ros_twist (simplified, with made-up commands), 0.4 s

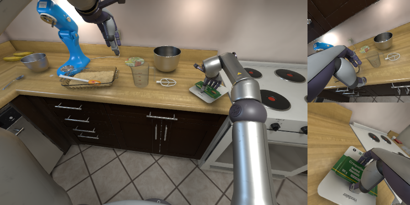R 745 -216 34, 9 7 -99, 71 -71 1, 71, tips 17 8 137, 27 95 138, 6 95 137, -16 96 134. L 510 233 355, 17 -10 -98, -93 -34 -13, 45, tips 17 -20 137, 25 -82 138, 6 -82 138, -15 -83 134. Camera 51 14 538, 71 12 -70, 17 -99 0

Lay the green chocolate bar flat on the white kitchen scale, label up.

right_twist: {linear: {x: -0.002, y: 0.000, z: 0.031}, angular: {x: 0.00, y: 0.00, z: 0.00}}
right_gripper: {position: 0.078}
right_thumb: {thumb_x: 0.000, thumb_y: -0.021, thumb_z: 0.000}
right_index: {index_x: 0.000, index_y: 0.014, index_z: 0.000}
right_middle: {middle_x: 0.000, middle_y: 0.012, middle_z: 0.000}
right_ring: {ring_x: 0.000, ring_y: 0.011, ring_z: 0.000}
left_twist: {linear: {x: 0.000, y: 0.000, z: 0.000}, angular: {x: 0.00, y: 0.00, z: 0.00}}
left_gripper: {position: 0.045}
left_thumb: {thumb_x: 0.000, thumb_y: 0.000, thumb_z: 0.000}
left_index: {index_x: 0.000, index_y: 0.000, index_z: 0.000}
left_middle: {middle_x: 0.000, middle_y: 0.000, middle_z: 0.000}
left_ring: {ring_x: 0.000, ring_y: 0.000, ring_z: 0.000}
